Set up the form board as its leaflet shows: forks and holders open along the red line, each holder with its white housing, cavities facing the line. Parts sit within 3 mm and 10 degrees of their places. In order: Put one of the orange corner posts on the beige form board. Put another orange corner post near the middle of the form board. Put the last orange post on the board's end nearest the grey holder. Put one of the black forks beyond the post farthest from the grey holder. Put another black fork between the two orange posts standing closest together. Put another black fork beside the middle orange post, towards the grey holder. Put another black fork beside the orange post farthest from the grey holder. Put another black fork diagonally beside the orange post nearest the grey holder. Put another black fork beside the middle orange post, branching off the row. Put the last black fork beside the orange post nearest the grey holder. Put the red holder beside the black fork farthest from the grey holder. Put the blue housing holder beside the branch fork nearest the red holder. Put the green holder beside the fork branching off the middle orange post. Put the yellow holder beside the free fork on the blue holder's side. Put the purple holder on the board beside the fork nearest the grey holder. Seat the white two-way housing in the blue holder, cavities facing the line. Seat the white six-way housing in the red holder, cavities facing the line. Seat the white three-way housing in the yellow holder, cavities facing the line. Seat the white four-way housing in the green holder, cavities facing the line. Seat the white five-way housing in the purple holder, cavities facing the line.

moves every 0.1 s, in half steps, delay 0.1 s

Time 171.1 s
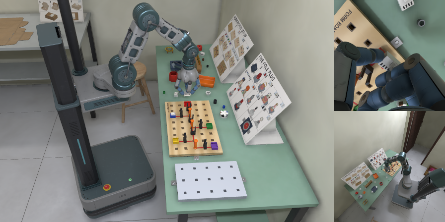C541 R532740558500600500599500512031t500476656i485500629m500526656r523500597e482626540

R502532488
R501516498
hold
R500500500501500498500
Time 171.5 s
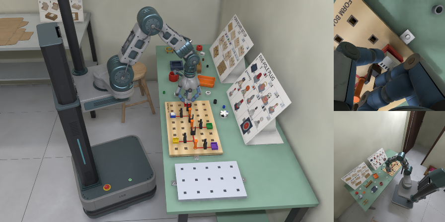C541 R533746553499600500600501508031t500476656i485500629m500526656r523500597e486629539

R499500502
hold
hold
hold
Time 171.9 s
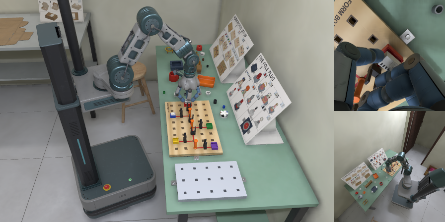C541 R533746554500600500600500508031t500476656i485500629m500526656r523500597e485628539

R502500501
R501500503
R501504503
R500508500
R500510500
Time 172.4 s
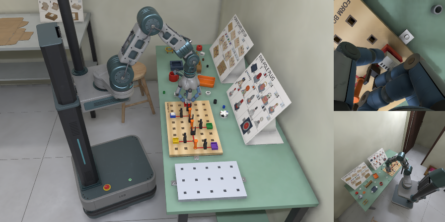C541 R533747554500600500600500508031t500476656i485500629m500526656r523500597e486629539

R500510500
hold
hold
hold
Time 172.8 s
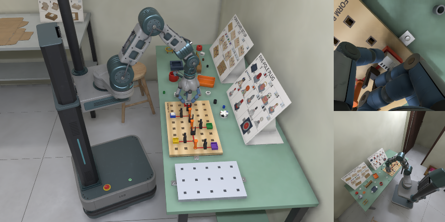C541 R533749554500600500600500508031t500476656i485500629m500526656r523500597e487629539

R500506500
R500510500
R500508500
hold
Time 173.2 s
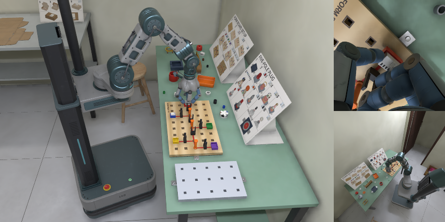C541 R533750554500600500600500508031t500476656i485500629m500526656r523500597e488630540

hold
Rt500496500m500507499
Rt500494500m500506499
Rt500493500m500506498
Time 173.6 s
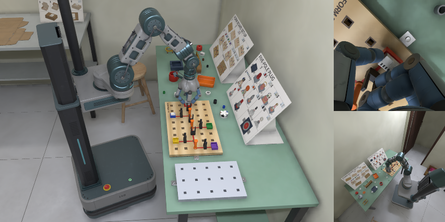C541 R533750554500600500600500508036t500474656i485500629m500528656r523500597e488630540

Rt500497501m500504501
Rt500500501m500502502
Rt500501501
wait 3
R501478509500498500500
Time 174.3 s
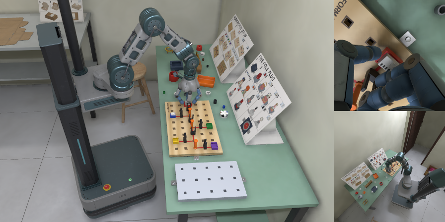C541 R533750554500600500600500508044t500470657i485500629m500533657r523500597e488630540

R503456524500490500500
R506454559500462500500
R507464593499436502500
R512478618499420502500
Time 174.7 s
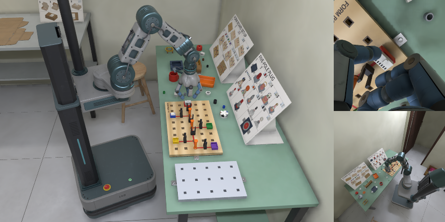C541 R534743560501600500598499520044t500470657i485500629m500533657r523500597e485628541

R512488624500416500500
R511496626500414500500
R511498626500414500500
R512500628500414500500
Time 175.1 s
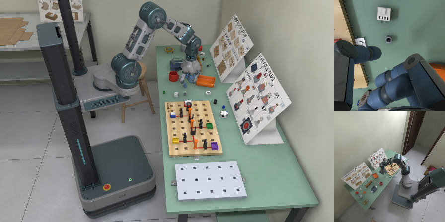C541 R536740585500600500569500572044t500470657i485500629m500533657r523500597e489629555

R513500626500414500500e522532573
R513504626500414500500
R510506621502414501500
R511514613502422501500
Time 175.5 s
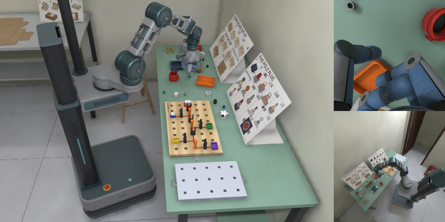C541 R539740612500600499512501599044t500470657i485500629m500533657r523500597e495636572

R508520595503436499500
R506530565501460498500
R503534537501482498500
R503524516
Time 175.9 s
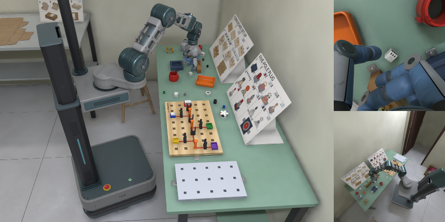C541 R541744633499600499466500594044t500470657i485500629m500533657r523500597e499643586

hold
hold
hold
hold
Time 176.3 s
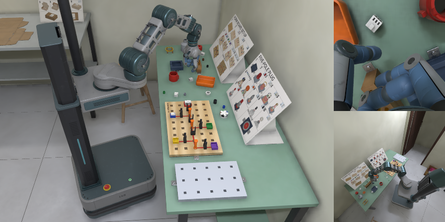C541 R541747635500600500464500593044t500470657i485500629m500533657r523500597e500645588

hold
R499486477
R500476449
R500480422
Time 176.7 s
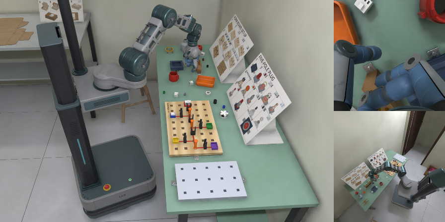C541 R541746633500600500464500593044t500470657i485500629m500533657r523500597e500644587

R500496410500502500500
R500514422
R499522445
R500518475
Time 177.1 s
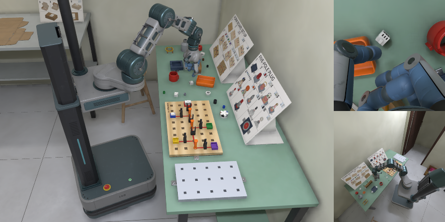C541 R541745616501600500465500594044t500470657i485500629m500533657r523500597e498639575

hold
hold
hold
R500514487
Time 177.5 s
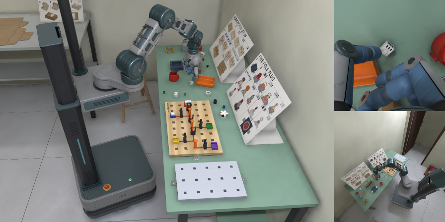C541 R541747613500600500465500594044t500470657i485500629m500533657r523500597e498639574

R499528477499500502500
R500538481
R500540494e508524501
R500526500e504516501
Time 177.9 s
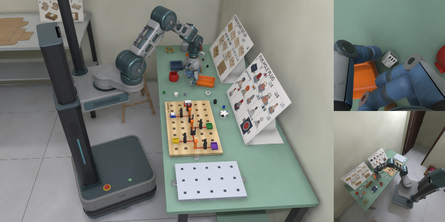C541 R541753610499600500465500594044t500470657i485500629m500533657r523500597e499641574

hold
R500500500
hold
hold
Rt500509502m500494501
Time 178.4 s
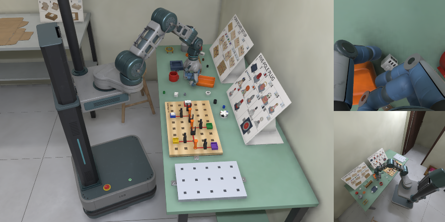C541 R541756610499600500465500594044t500470657i485500629m500533657r523500597e500643574

hold
Rt500511500m500494501
Rt500508499m500494501
Rm500493500
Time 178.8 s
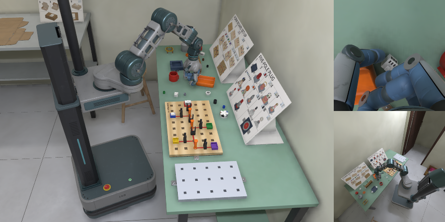C541 R541756610500600500465500594030t500479659i485500629m500528658r523500597e500643574

Rm500492499
Rm500494499
hold
Rm500496499
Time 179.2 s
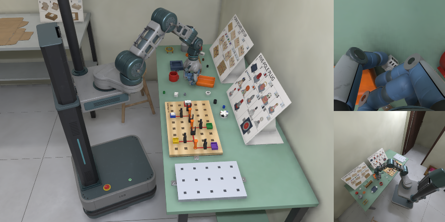C541 R541756610500600500465500594017t500484658i485500629m500520658r523500597e500643574

Rt500501499m500494498
Rm500493498
Rt500502498m500492498
Rt500503498
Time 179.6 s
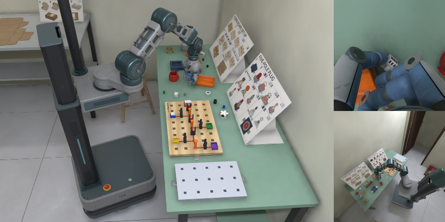C541 R541756610500600500465500594016t500483658i485500629m500518658r523500597e500643574

R500486500t500505498
R500460500
R497438484500514500500
R492424460500538500500
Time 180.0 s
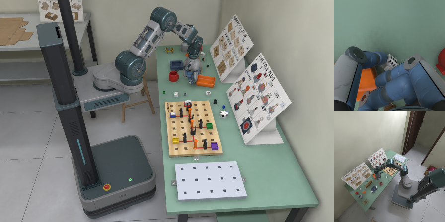C541 R541752610500600500465500594015t500483657i485500629m500517658r523500597e499641573

R486428428500564500500
R479448398500586500500
R476470382500596500500
R476486374499600502500
